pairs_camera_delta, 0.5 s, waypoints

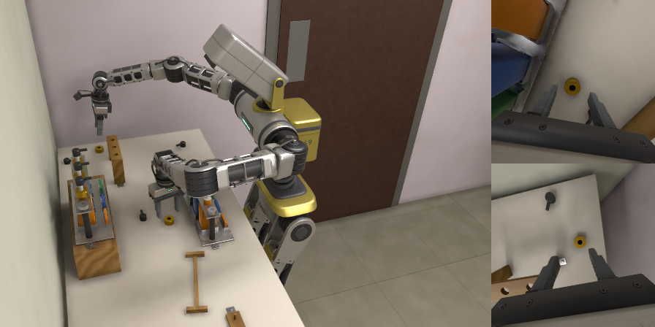R -595 -142 1992, -19 85 50, -35 -53 77, 57. L -264 163 1679, -4 83 56, -82 29 -49, 57. Base. Camera 1983, 3 -83 -56

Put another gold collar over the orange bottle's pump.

R: position x=-16 y=+47 z=+46 rotation rx=-0.2 ry=+0.6 rz=+0.9 | L: position x=+0 y=+0 z=+0 | base forward=-1 left=+0 turn_left=+0.0
